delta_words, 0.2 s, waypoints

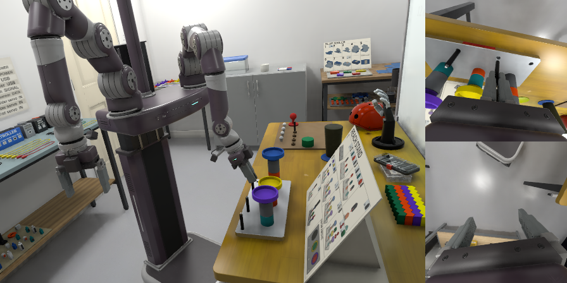R -405 383 712, 0 100 -1, 100 0 1, 94. L 74 535 937, 38 92 -12, 30 0 95, 9. Base. Camera 1364, -5 37 93, 99 13 0

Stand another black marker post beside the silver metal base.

R right 0 L down 9 away 1 tipaway 0 close 9 B500500500
